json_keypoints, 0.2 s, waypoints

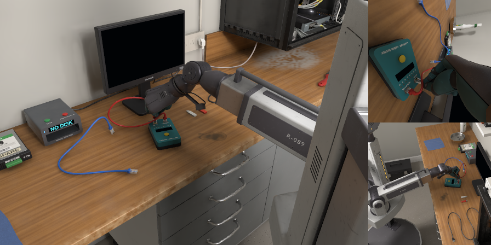R 419 568 74, 61 25 -76, -51 85 -13, 0, tips 16 42 124, 23 49 119, 7 53 125, -8 30 71, -17 31 64. Camera -504 400 636, 84 7 -54, 8 -100 0
{"arm": {"points": [346.1, 538.3, 164.7, 424.0, 559.6, 75.4, 413.8, 576.6, 72.9], "thumb": [16.0, 42.4, 123.9], "index": [22.6, 48.7, 119.2], "middle": [6.9, 53.5, 125.4], "ring": [-7.8, 30.0, 70.7], "little": [-17.2, 30.9, 63.6]}}

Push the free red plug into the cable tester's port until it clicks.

{"arm": {"points": [346.8, 538.6, 159.9, 424.4, 559.8, 70.3, 414.2, 576.9, 67.8], "thumb": [18.3, 70.7, 109.9], "index": [21.6, 45.0, 118.1], "middle": [4.3, 35.8, 116.4], "ring": [-8.8, 30.0, 67.6], "little": [-16.3, 30.9, 62.8]}}
